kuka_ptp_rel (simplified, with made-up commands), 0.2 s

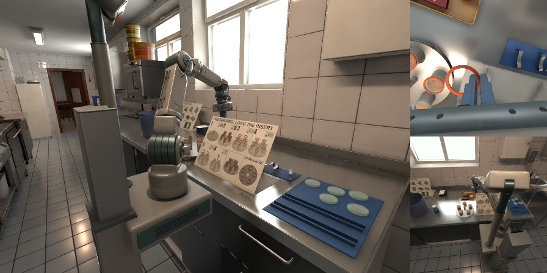R joints -47 31 -31 84 11 69 -6, 561 222 215, 3 -8 -100, 37 -92 9, 6. Torso joints 564. Base. Camera -233 -610 429, 59 76 -25, 79 -62 -3

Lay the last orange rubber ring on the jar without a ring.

PTP_REL {A1 -5.42, A2 -1.43, A3 1.51, A4 2.74, A5 -1.82, A6 -1.44, A7 3.58}
GRIP(5.3)
